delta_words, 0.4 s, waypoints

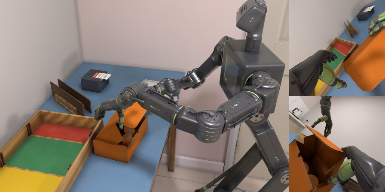R -63 847 1311, -71 64 -29, -54 -76 -36, 86, tips 15 -3 125, 21 98 125, 4 97 125, -12 98 122, -27 96 106. L -142 781 1098, -12 99 3, 82 12 -57, 86, tips 15 4 125, 21 -97 125, 4 -97 125, -13 -98 121, -28 -96 107. Base. Camera 996, 0 52 86, 100 1 0

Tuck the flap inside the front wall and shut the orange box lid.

R down 1 tipaway 0 close 1t500500500i500498500m500500500r500500500l500501500 L right 21 up 11 near 1 cw 4 tipright 4 close 1t500500500i500500500m500500500r500500500l499498500 B500500500
